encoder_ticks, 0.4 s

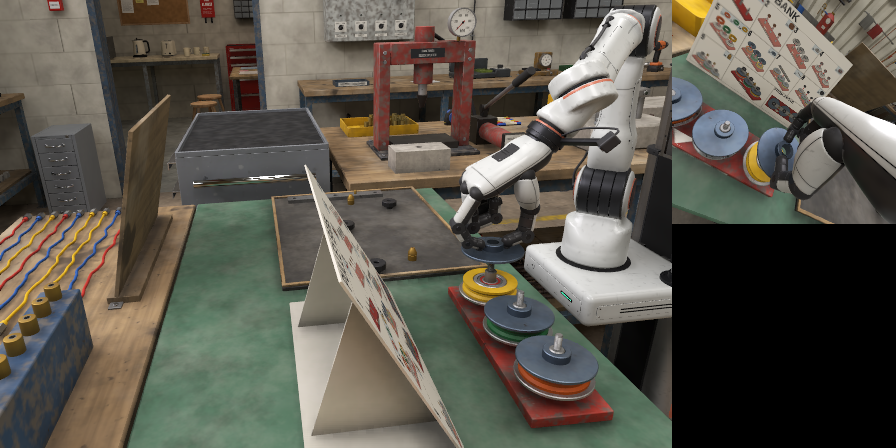R joints -46 -5 110 -51 63 47, 480 316 118, 0 -1 -100, 100 -4 0, 15, tips 24 42 154, 25 92 156, 9 64 89, -15 61 80, -31 59 72. Torso joints 347. Base. Camera 854 1090 501, -12 -92 -37, -99 14 -3
1520,1994,3305,1464,2760,2584,15,24,42,154,25,92,156,9,64,89,-15,61,80,-31,59,72,347,0,0,2048

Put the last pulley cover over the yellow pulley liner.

1517,1998,3312,1464,2750,2597,0,25,50,151,26,83,153,9,64,89,-15,61,79,-30,59,72,348,0,0,2048
